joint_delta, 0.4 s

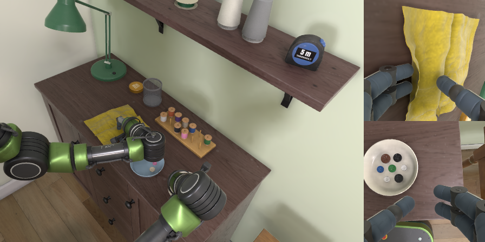R joints 3 5 117 45 -106 90, 532 -161 122, 36 5 -93, 15 -99 1, 22, tips 0 -20 145, 12 19 147, -12 19 147. L joints -23 18 71 -80 -113 -86, 530 232 33, -3 66 -75, 1 76 66, 27, tips 0 23 145, 12 -21 146, -12 -21 146. Torso joints 606. Camera 229 -405 823, 48 51 -72, 78 -62 8

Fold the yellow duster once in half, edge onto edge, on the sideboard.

R500500500500500500501t500500500i500500500m500500500 L503488571578498488503t500501500i500498500m500498500
